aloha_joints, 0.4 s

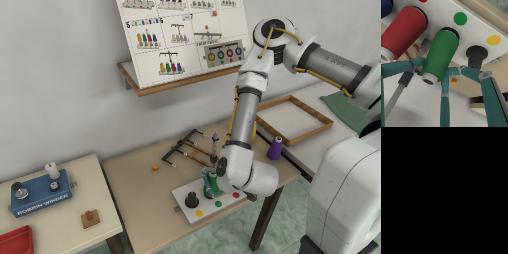R joints 105 -12 -122 124 -129 87 -125, 388 80 105, 67 2 -75, -1 100 2, 24, tips 0 -45 199, 4 4 199, -3 3 199. Torso joints 347. Camera -61 409 787, 68 -38 -63, -48 -88 2
[1.826, -0.202, -2.129, 2.156, -2.246, 1.514, -2.185, 0.14, 0.000, -0.045, 0.199, 0.004, 0.004, 0.199, -0.003, 0.003, 0.199, 0.347]

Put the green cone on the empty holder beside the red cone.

[1.818, -0.205, -2.138, 2.149, -2.254, 1.510, -2.182, 0.17, 0.000, -0.041, 0.197, -0.004, -0.003, 0.192, 0.005, -0.003, 0.192, 0.347]
